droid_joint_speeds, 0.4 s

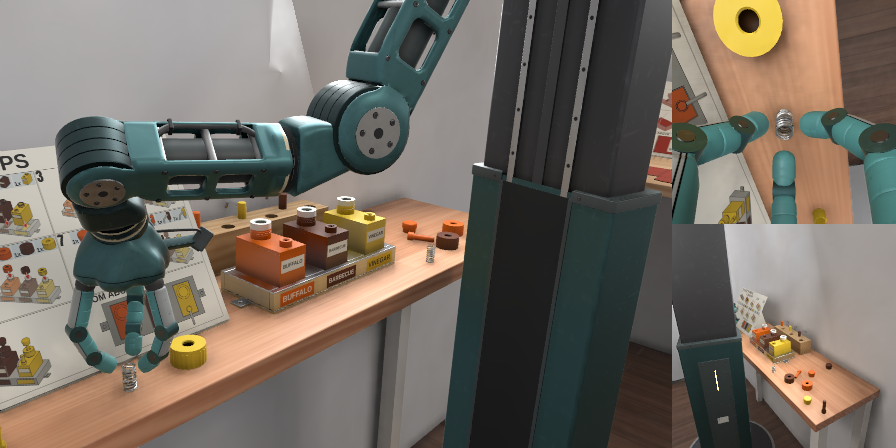R joints 7 20 73 -39 -105 -75, 455 -112 44, 0 0 -100, 47 88 0, 28, tips 0 -22 153, 20 11 152, -19 11 152. Torso joints 813. Base. Camera 625 513 397, -55 -78 -30, -82 57 4

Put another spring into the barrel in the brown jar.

[0.00, 0.01, -0.13, 0.02, 0.10, 0.08, 0.81, 0.000, 0.000, 0.000, 0.000, 0.000, 0.000, 0.000, 0.000, 0.000, 0.000, 0.000, 0.000, 0.000]
